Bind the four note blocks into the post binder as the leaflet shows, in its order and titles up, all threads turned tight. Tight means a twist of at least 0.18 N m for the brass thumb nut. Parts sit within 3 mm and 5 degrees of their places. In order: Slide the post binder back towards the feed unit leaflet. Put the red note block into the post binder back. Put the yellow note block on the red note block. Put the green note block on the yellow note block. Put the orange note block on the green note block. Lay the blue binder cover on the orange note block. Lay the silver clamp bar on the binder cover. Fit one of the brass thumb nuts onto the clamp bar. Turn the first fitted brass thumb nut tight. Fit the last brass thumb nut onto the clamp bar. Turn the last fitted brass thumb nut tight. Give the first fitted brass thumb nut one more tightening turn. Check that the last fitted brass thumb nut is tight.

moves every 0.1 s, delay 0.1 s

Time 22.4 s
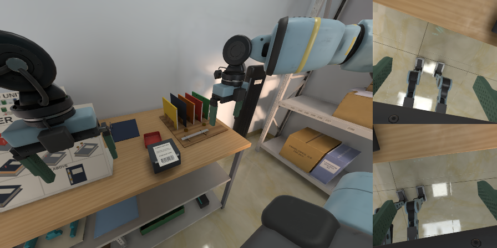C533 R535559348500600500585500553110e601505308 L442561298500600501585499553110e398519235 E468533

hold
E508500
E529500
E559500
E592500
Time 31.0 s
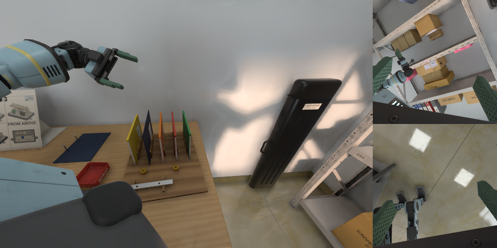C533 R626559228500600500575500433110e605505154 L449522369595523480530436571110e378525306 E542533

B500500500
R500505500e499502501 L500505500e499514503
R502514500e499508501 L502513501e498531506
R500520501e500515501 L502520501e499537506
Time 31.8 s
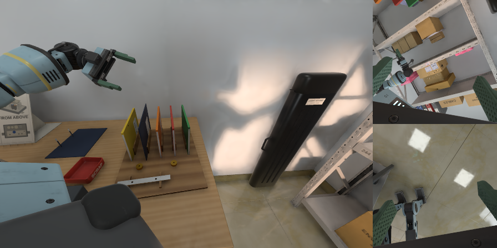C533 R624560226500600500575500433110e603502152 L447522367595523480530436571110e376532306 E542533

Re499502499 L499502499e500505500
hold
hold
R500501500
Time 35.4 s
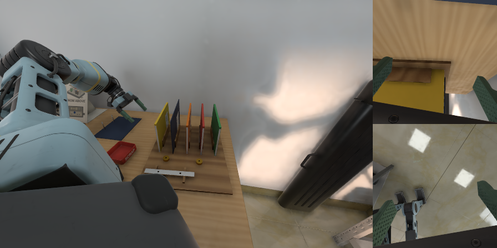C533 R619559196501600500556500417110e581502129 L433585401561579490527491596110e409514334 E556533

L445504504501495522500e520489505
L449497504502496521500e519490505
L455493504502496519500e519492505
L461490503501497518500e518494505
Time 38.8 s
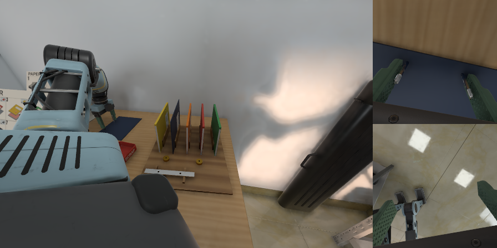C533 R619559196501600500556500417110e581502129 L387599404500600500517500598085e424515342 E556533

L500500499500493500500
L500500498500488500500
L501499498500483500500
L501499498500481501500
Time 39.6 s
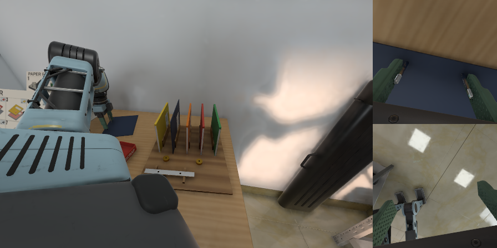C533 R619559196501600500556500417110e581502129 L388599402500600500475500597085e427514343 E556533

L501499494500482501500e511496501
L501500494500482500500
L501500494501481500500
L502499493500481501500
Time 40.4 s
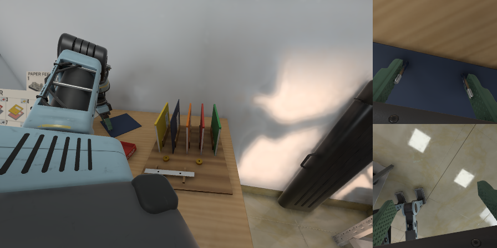C533 R619559196501600500556500417110e581502129 L389599397501600500426501567085e434510343 E556533

L504500496501482501500e513499503
L505499497501481501500e513499503
L505499497500481500500
L505500498500481500500
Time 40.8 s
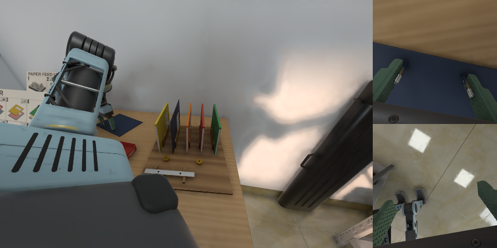C533 R619559196501600500556500417110e581502129 L391599396500600500411500546085e438510344 E556533

L505500498500481500500
L505500498500482501500
L504500498500482501500
L503500498500481501500
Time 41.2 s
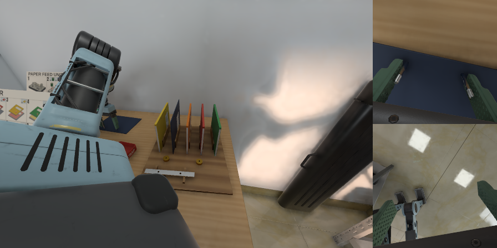C533 R619559196501600500556500417110e581502129 L393599395500600500402500519085e441510344 E556533

L503500499500481501500
L503500500500481501500e511505503
L503500501500481501500
L503500501500481501500
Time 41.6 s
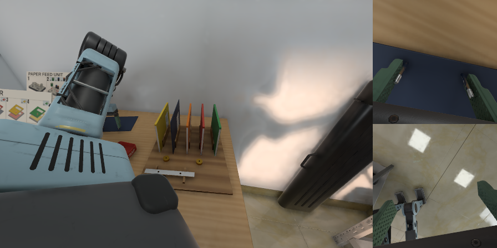C533 R619559196501600500556500417110e581502129 L395599394500600500401500486084e445511345 E556533

L503500502500482501500
L503500503500482501500
L502500504500481501500
L501500505500481501500
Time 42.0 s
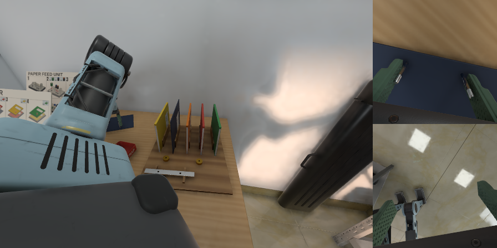C533 R619559196501600500556500417110e581502129 L396599395501600500407501462084e447512346 E556533

L499500507500481501500
L498500508500481501500e503512506
L496501509500481501500
L494501510500482501500
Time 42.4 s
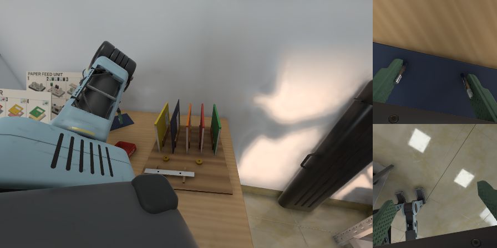C533 R619559196501600500556500417110e581502129 L396599398501600500422501437084e448516348 E556533

L493501510500481501500
L493501511500481501500
L494501511499482501500
L494501509499485501500
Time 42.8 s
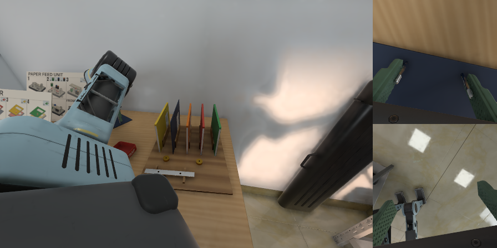C533 R619559196501600500556500417110e581502129 L393599403501600501446501416084e444522350 E556533

L495502507499489501500
L497501504499493501500
L499501501
L500501500499499501500
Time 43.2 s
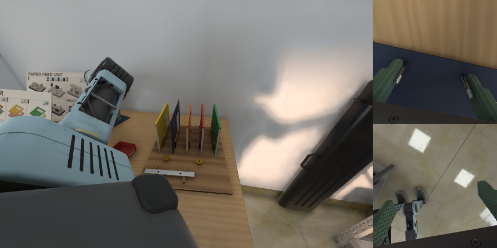C533 R619559196501600500556500417110e581502129 L392599406501600501458501409084e442525351 E556533

hold
L499501499499500501512
hold
hold
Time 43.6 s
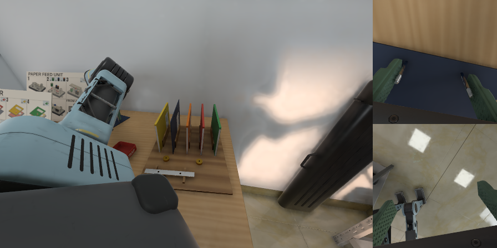C533 R619559196501600500556500417110e581502129 L392599406500600500459501409097e442525351 E556533

hold
hold
L501492501
L501481501
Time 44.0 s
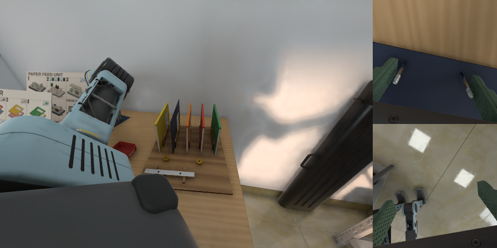C533 R619559196501600500556500417110e581502129 L392599406500600500459500409096e443525351 E556533

L500472500e504491497
L500468500
L500476500
L500489500
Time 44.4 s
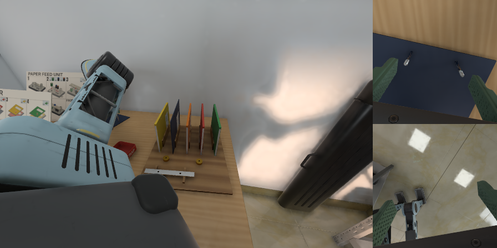C533 R619559196501600500556500417110e581502129 L392587406500600500459500409096e444521349 E556533

hold
hold
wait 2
L501501499500501499500
L503502497499504498500
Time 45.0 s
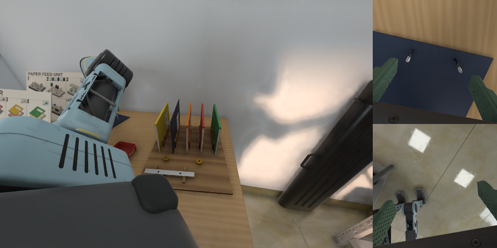C533 R619559196501600500556500417110e581502129 L392586406500600500459500409096e443520349 E556533

L505503494498507498500
L507504493497510497500e498495498
L510505491497513495500e496491496
L512506489496515494500e495491496
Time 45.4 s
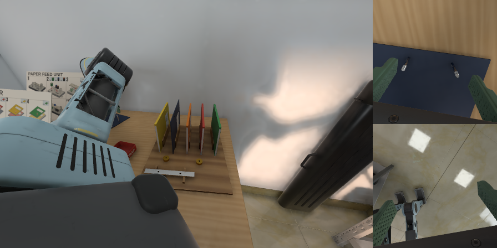C533 R619559196501600500556500417110e581502129 L394587404503600497450499413096e443518348 E556533

L515506488496518493500e496490495
L518506486496522492500e495488494
L520506484496525491500e494487493
L523504484497528490500e492486493
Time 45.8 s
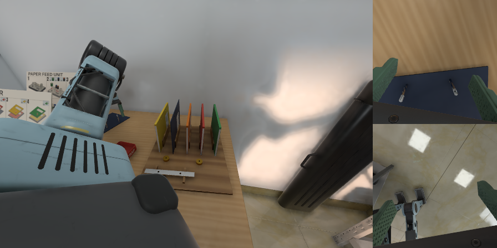C533 R619559196501600500556500417110e581502129 L400590398511599490428501431096e441514346 E556533

L526503484498532488500e492485491
L528501483498535487500e491486491
L529499483499537487500e490485490
L531496483501540486500e489484488
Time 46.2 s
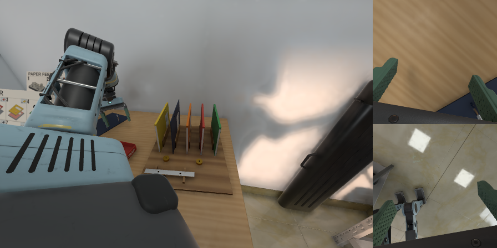C533 R619559196501600500556500417110e581502129 L413591390520595477404516478096e437506341 E556533

L531493484502543485500e487485487
L531490485504545484500e485486487
L530488486505546484500e484486485
L528485487507548485500e484486484
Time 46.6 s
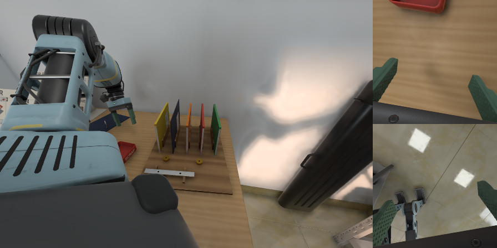C533 R619559196501600500556500417110e581502129 L427588383523592468417535543096e431499335 E556533

L526482490509549485500e483487483
L524480492511550486500e482488483
L522478494512550487500e481490482
L520475496513549489500e481491482
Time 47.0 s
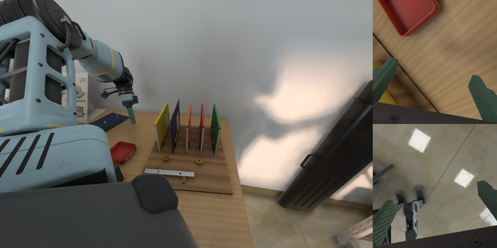C533 R619559196501600500556500417110e581502129 L438580379516593467478536591096e423493327 E556533

L518474499514548491500e481493482
L515472501515547492500e481494482
L513471502516545494500e481496482
L512470503516543497500e482497482
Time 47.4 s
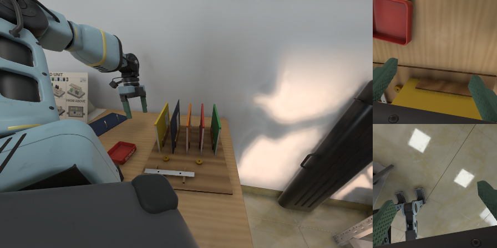C533 R619559196501600500556500417110e581502129 L445569378509597479542516589096e417491321 E556533

L510470504516540499500e483499484
L508470504516537501500e483499484
L507470504516533502500e484500484
L506471504516529503500e485501486
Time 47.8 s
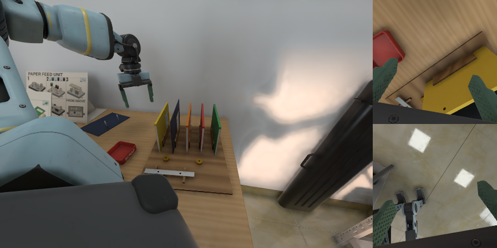C533 R619559196501600500556500417110e581502129 L450554380503600504590495544096e407490312 E556533

L504473503514526503500
L503475503513523504500
L503478502511519504500
L503481501509514504500e492503493
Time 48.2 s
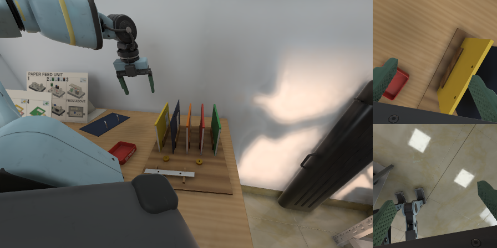C533 R619559196501600500556500417110e581502129 L451542381503597524600495506096e403490306 E556533

L501485501507511503500
L501490501505508502500
L500495500503504501500
L500498500
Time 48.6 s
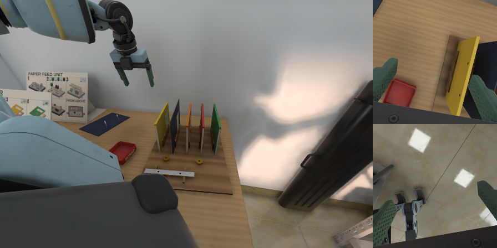C533 R619559196501600500556500417110e581502129 L452536382503594533600500491096e400491305 E556533

hold
hold
L514504494500500500460e500505508
L529507487e500511517
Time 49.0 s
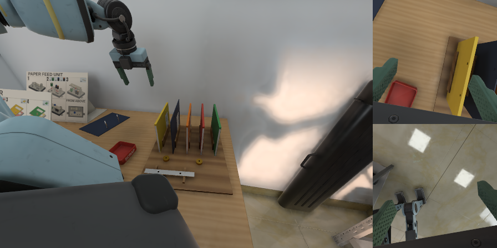C533 R619559196501600500556500417110e581502129 L454536381503594534600500490096e400492306 E556533

L539510483e503514524
L544510481e510509524
L545511479e519497518
L545511479
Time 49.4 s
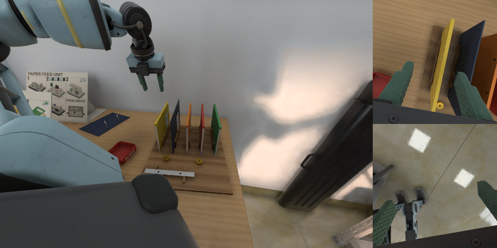C533 R619559196501600500556500417110e581502129 L473541372503594534600500490056e405495315 E556533

L546511479500500500500e527491514
L546511479e529494517
L546511479e533491514
L546511479e535493514
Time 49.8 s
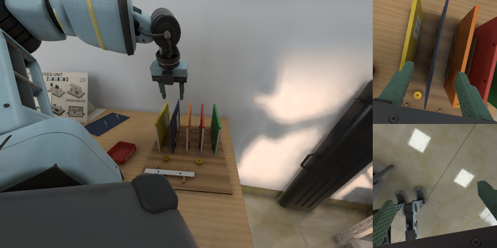C533 R619559196501600500556500417110e581502129 L490545364502594534600501491056e414492320 E556533

L546511479e537497517
L546511480e538502519
L546511480e539506520
L543511481500500499500e539508518
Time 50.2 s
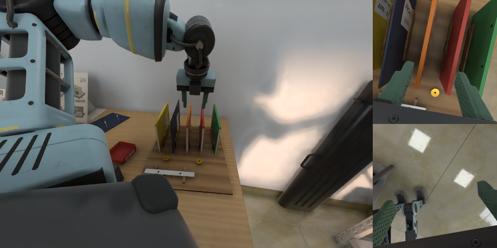C533 R619559196501600500556500417110e581502129 L510550355502594534600501491056e431489327 E556533

L536508484e533507513
L527506488500501499500e525506509
L514503494e513504505
hold
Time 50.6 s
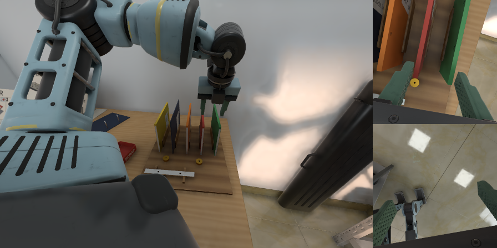C533 R619559196501600500556500417110e581502129 L524553349503594534600500491056e447493333 E556533

L500500500
hold
L499501501500500500479
L493507506
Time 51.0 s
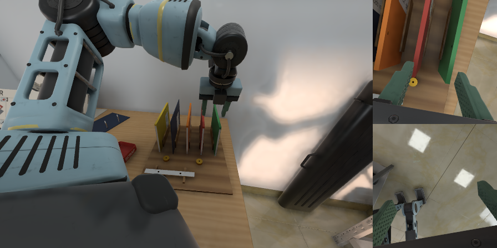C533 R619559196501600500556500417110e581502129 L524553349503594534600500491056e446493333 E556533

L487513511500499499500
L485516514
L487518512499499499500
L492518508
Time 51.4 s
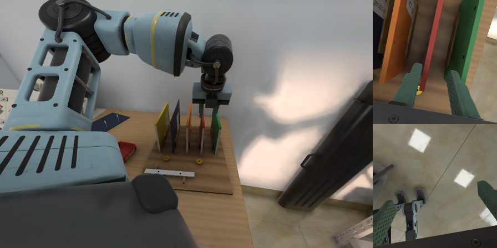C533 R619559196501600500556500417110e581502129 L519560354504594533600499492035e441498337 E556533

L496518504500500499500
L498517501
L499515500
L500509500
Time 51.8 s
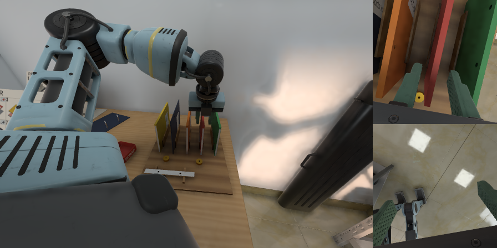C533 R619559196501600500556500417110e581502129 L517567355505594533600498492035e440501339 E556533

L500503500
hold
hold
L500500500500500500465
hold
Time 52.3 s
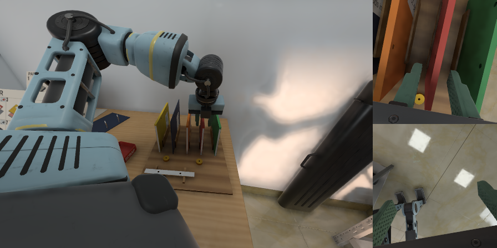C533 R619559196501600500556500417110e581502129 L517568355505594533600498492035e440501339 E556533

hold
hold
hold
hold
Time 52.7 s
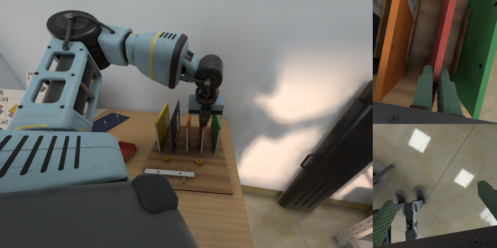C533 R619559196501600500556500417110e581502129 L517568355505594533600498492008e440501339 E556533

L501497500
L501483500
L501466500
L501453500
L501446500
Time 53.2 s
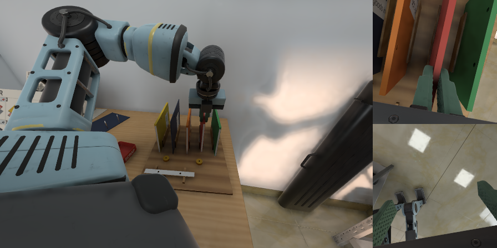C533 R619559196501600500556500417110e581502129 L517558355504594533600498492008e439497336 E556533

L500444501501500500500
L501444501
L501445500
L501445500
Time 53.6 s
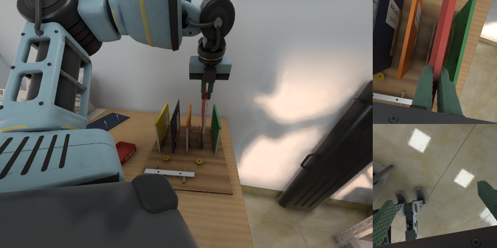C533 R619559196501600500556500417110e581502129 L517534355505594533600498492008e439490330 E556533

L500445501501499500500
L498446503502498500500e510487487
L491452507506494499500
L483462512510490497500
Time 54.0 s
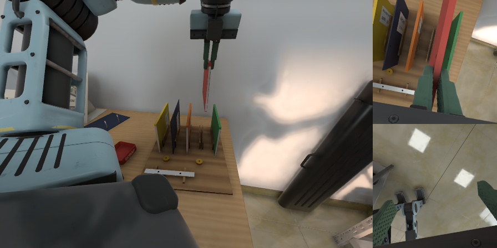C533 R619559196501600500556500417110e581502129 L516510356504594534600498494008e443484324 E556533

L477479516512488496500
L475496517512487496500
L474507518512486497500
L473511518513486497500
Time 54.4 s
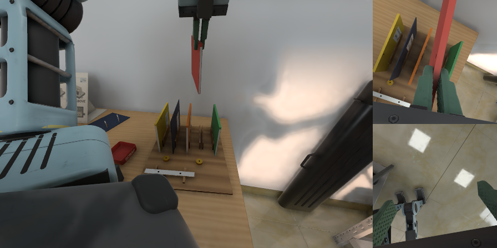C533 R619559196501600500556500417110e581502129 L508503362502588548599493510008e437483322 E556533

L473512517513486497500
L473511516512486496500
L473511516512486496500
L473511516513486497500
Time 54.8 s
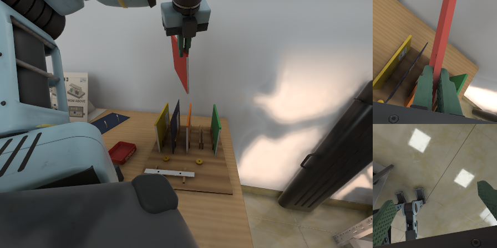C533 R619559196500600500556500417110e581502129 L494509370492576565593483532008e425488322 E556533

L473511516513486497500
L473511516512486496500
L473511515512486496500
L473511515512486497500
